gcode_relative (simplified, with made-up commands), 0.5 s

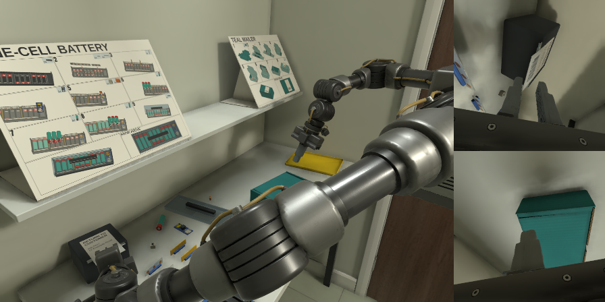R 560 -68 135, 23 27 -94, -97 1 -24, 0. L 574 675 93, 89 -27 -38, 39 1 92, 22. Base. Camera -10 840 613, 67 -63 -39, -68 -73 0

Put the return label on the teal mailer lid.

T1 G91 G1 X0.0 Y0.0 Z0.0 A0.0 B0.0 C0.0 S0.3
T2 G91 G1 X27.0 Y-7.4 Z-10.2 A0.3 B-0.8 C-0.3 S21.6
